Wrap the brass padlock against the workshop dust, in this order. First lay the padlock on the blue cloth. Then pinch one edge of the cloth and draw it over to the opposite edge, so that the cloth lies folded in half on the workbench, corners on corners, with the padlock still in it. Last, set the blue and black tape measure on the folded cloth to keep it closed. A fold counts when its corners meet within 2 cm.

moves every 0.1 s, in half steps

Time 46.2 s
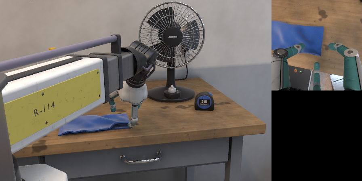C516 R490589497479583551594532488077t500453646i540523647m460523647e490538445

R578480515521502500500
R590494529512504484500
R593506537504506470500
R595506540498508464500
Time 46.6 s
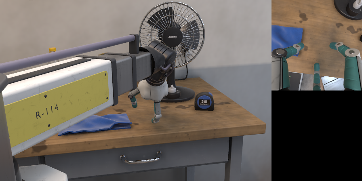C516 R507588503489581557597522488081t500452646i542524647m458524647e501538446

R599504540498508464500
R598500538498508464500
R596498539496508465500
R593496537494508466500
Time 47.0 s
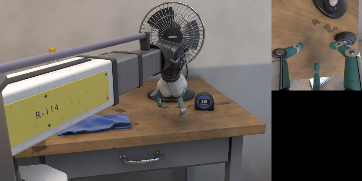C516 R532588513516582555598493482081t500452646i542524647m458524647e508538456

R584496535492508470500
R566496527493506476500
R546496520494504485500
R524498509498502492500
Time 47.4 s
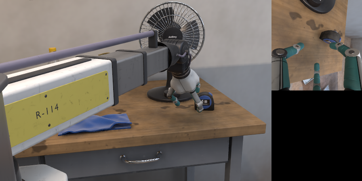C516 R545588518530581550595478479081t500452646i542524647m458524647e514538465

hold
hold
R500500500
hold
R500490500e498490501
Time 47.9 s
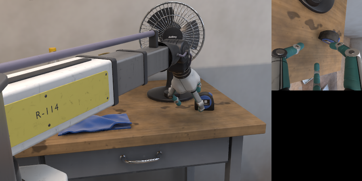C516 R546588518531581550595477479081t500452646i542524647m458524647e514538466

R500474500e498474501
R500458500e497462499
R500448500e496456498
R499442498e494456494
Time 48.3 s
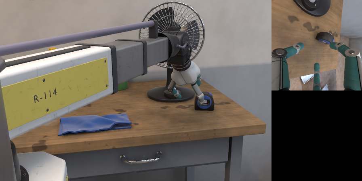C516 R546580518531580551595477478081t500452646i542524647m458524647e514530466

R499446498e495456496
R500448500e497456499
R501454502e500456504
R500468500e502462508
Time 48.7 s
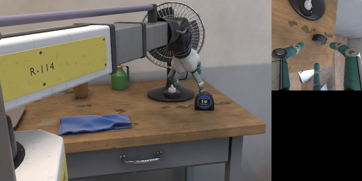C516 R546570518531580551595477478081t500452646i542524647m458524647e514520465

R500486500e501482506
hold
hold
hold
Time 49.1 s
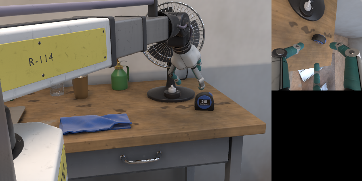C516 R546568518531581550595477479081t500452646i542524647m458524647e514518466

R504508507494500506500
R511518515489498513500
R518526524484498521500
R520528528480498525500
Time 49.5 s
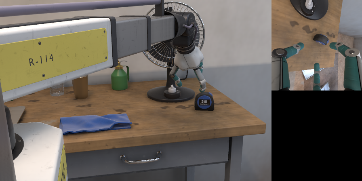C516 R547571521523587545597484481081t500452646i542524647m458524647e520518472

R520526530479496528500
R521524532479496528500
R522518531477496529500
R522514531477496529500
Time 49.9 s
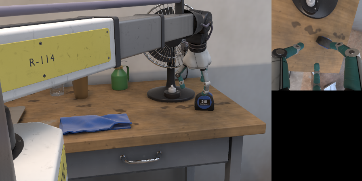C516 R551577527503595530599502485081t500452646i542524647m458524647e536518488

R522510531477496529500
R520506530479496528500
R520500530479496528500
R521496529480496525500
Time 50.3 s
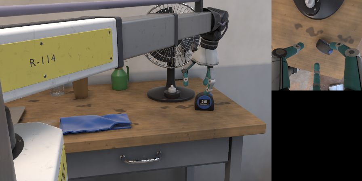C516 R555578533481597514597520486081t500452646i542524647m458524647e552518504

R518494524484496521500
R512494516488498516500
R507494508494500510500
R502498503498500504500
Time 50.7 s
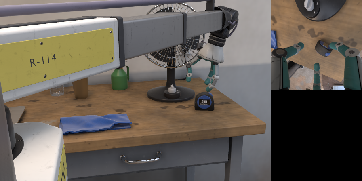C516 R558577537470595505594531485081t500452646i542524647m458524647e562518513

hold
hold
R500502500
R500510500e499510498
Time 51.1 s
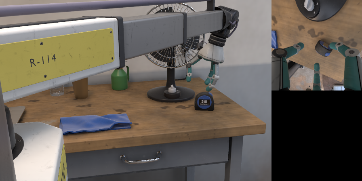C516 R558577537469595505594531485081t500452646i542524647m458524647e562518514

R500526500e499526498
R500542500e499538498
R500550500e497544499
R500550500e497544499
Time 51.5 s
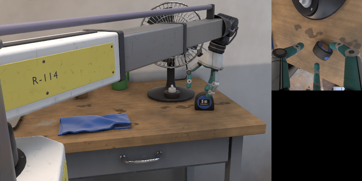C516 R558584537470595505594531485081t500452646i542524647m458524647e562526514

R500542500e502544499
R500528500e502528499
hold
hold
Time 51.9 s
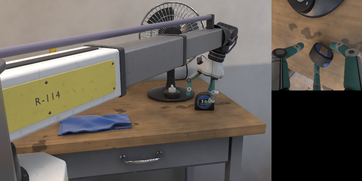C516 R558591537469595505594531485081t500452646i542524647m458524647e562532514

hold
hold
Rt500502500i499500500m501499500
Rt500505500i496498500m504497500
Rt500508500i493496500m507496500
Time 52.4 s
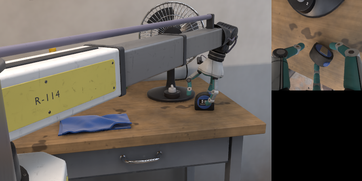C516 R558590537470595505594531485076t500455646i540523647m460523647e562532514

Rt500510500i490494500m509495500
Rt500511500i490494500m510494500
Rt500512500i490494500m511494500
Rt500512500i490494500m511494500
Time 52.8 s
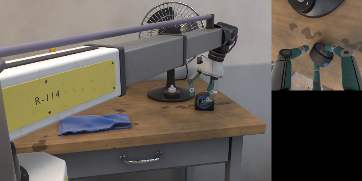C516 R558590537470595505594531485050t500468646i529517647m471517647e562532514

Rt500511500i489494500m511494500
Rt500511500i489494500m510494500
Rt500503499i496498498m504497498
Rt500507496i490495495m511493494
Rt500514492i482490489m520489488
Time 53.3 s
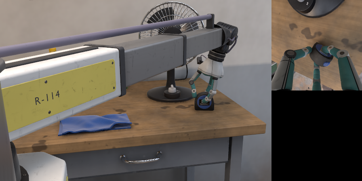C516 R558590537470595505594531485034t500476646i522512646m478513647e562532514

Rt500518491i476487486m525486485
Rm524487486
Rt500516493m524487487
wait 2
R500496500
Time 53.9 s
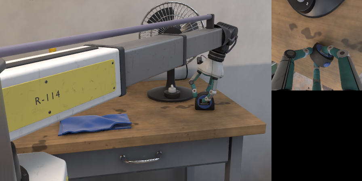C516 R558590537469595505594531485030t500479645i521512645m479512646e562532514

R500482500e500484500
R499466498e500468500
R499458498e499458498
R500460500t500516492i476487486m525487486e502462499
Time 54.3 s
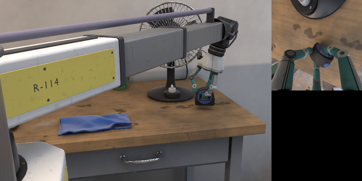C516 R557584537469595505594531485030t500479645i521512645m479512646e562526513

R500472500e502474499
hold
hold
hold
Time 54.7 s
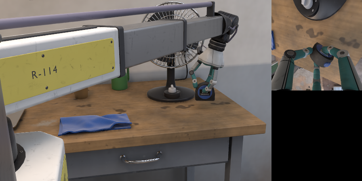C516 R557581537469595505594531485030t500479645i521512645m479512646e562522513

hold
R484498493500498500500
R463498484500496500500
R441498474499492498500
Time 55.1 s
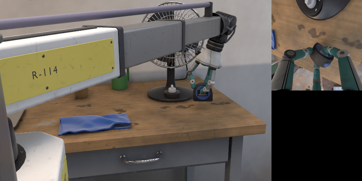C516 R555581536469595504594531486030t500479645i521512645m479512646e559522512

R428500467499492498500
R419500463500490500500
R414500462500490500500
R411500461500490500500
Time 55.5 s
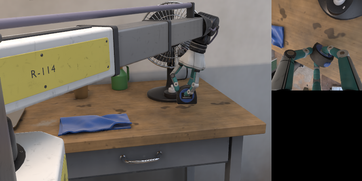C516 R537581527470595502595530493030t500479645i521512645m479512646e543522505

R411500461500490500500
R414500462500490500500
R414500462500490500500i475488486m526488485
R413500460500490500500
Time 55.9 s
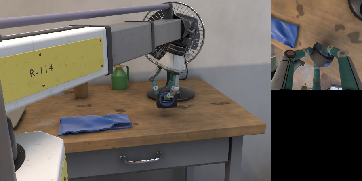C516 R518581519470595500595530501030t500479645i521512645m479512646e524522497

R411500461500490500500
R412498463500490500500
R412498463499490503500
R414500462499490503500
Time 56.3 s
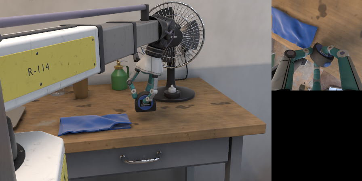C516 R498581510470595497595530508030t500479645i521512645m479513646e507522489

R414500462500490500500
R417500464500490500500
R426498467500492500500
R441498474500494500500
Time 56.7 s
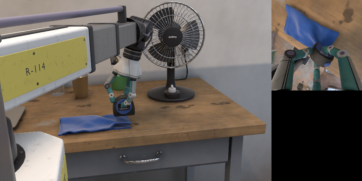C516 R480581502470595495594530515030t500479645i521512645m479513646e491522482

R460498482500494500500
R479500491
hold
hold
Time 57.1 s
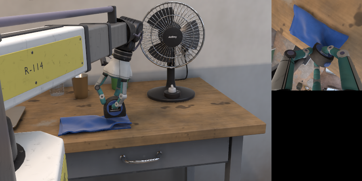C516 R475581500470595494594530517030t500479645i521512645m479513646e485522480

Rt500515493i474489486m526487486
hold
R500510500e502512499
R500526500e502528499
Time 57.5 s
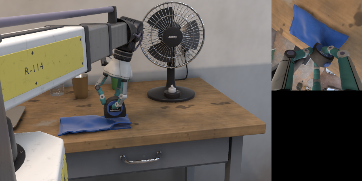C516 R475581500470595494594530517030t500479645i521512645m479512646e486523480

R500536500e502538499
R500534500e502536499
R499520498e502524499
Re502508499
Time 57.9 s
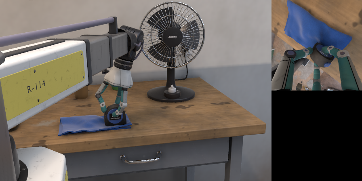C516 R475588500470595494594531517030t500479645i521512645m479512646e486530480

hold
hold
hold
R500502500t500511496i481492491m519491491
Rt500503499i494497498m506497498
